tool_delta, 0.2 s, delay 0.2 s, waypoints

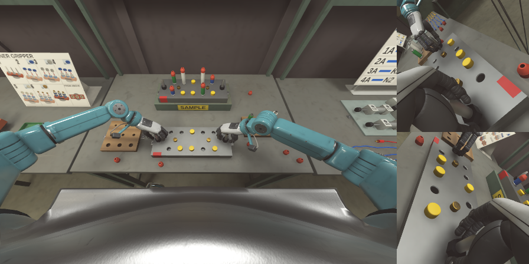R 135 580 296, 2 100 0, -88 1 48, 34, tips 15 22 124, 24 71 125, 7 71 125. L -201 578 302, -1 100 0, -100 -1 1, 34, tips 15 -22 124, 23 -71 125, 6 -71 125. Base. Head 0 60. Camera 637, 0 87 50, 100 0 0

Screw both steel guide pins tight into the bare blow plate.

R498500499499500417499t500500500i500500500m500500500 L502498500501500418501t500500500i500499500m500500500 B500500500
